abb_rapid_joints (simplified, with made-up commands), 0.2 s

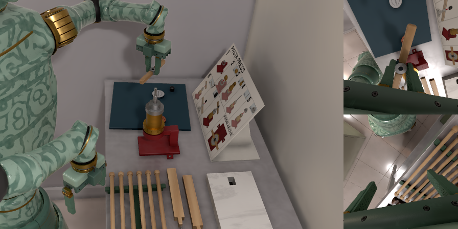R joints 95 8 -110 107 109 -84 124, 348 15 149, 0 0 -100, 0 100 0, 110. L joints -54 60 71 129 133 -134 -25, 222 506 253, 0 1 -100, 100 9 1, 23. Torso joints 382. Base. Camera 884 -502 1039, -38 67 -63, 84 54 7
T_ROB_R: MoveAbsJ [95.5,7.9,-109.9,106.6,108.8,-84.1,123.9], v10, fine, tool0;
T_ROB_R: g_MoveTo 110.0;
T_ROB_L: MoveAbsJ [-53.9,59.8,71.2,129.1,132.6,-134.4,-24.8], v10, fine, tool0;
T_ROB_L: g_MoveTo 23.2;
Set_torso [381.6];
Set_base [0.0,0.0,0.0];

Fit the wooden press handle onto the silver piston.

T_ROB_R: MoveAbsJ [95.4,8.0,-109.9,106.6,108.7,-84.1,123.8], v10, fine, tool0;
T_ROB_L: MoveAbsJ [-54.6,70.5,74.1,130.7,141.0,-135.0,0.5], v300, fine, tool0;
T_ROB_L: g_MoveTo 0.0;
